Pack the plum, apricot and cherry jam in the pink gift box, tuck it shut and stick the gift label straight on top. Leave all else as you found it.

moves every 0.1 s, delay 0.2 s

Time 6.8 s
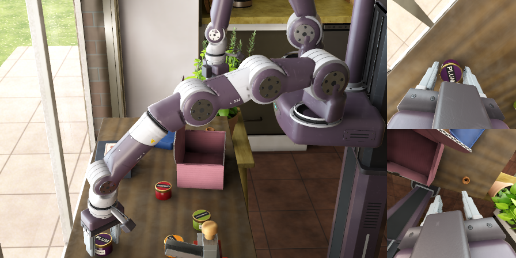C527 R517673638500600500450500586050e540550635 L442713498489598514576500565061e502616507

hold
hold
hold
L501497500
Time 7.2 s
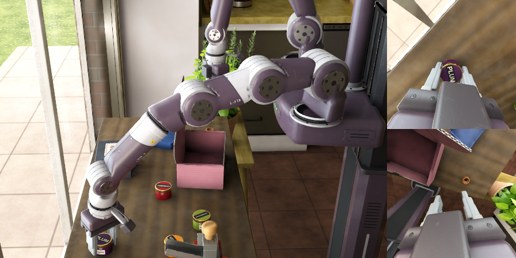C527 R517673638500600500450500586050e540550635 L442713498489598514576500565048e502616507

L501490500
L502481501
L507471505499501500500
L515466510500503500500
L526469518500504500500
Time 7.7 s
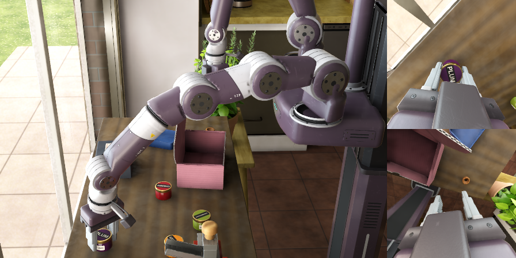C527 R517673638500600500450500586050e540550635 L443706499489598513576500564049e502607507

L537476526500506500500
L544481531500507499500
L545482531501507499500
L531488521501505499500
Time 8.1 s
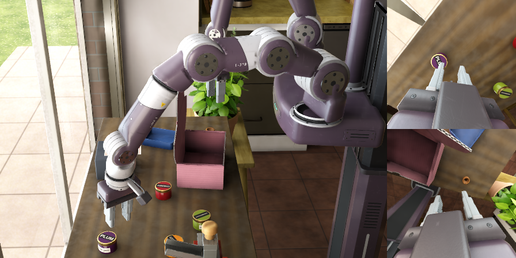C527 R517673638500600500450500586050e540550635 L457696508489598514581501558036e506585512

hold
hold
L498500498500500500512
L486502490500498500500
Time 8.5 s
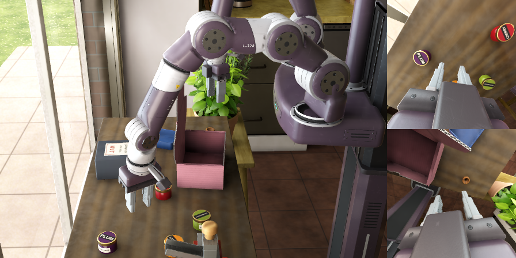C527 R517673639500600500450500586050e539550635 L464693513490598515584500555036e509579514

L474504481500495500512
L468506477500494500500
L466507476500495500512
L465507476500495500500
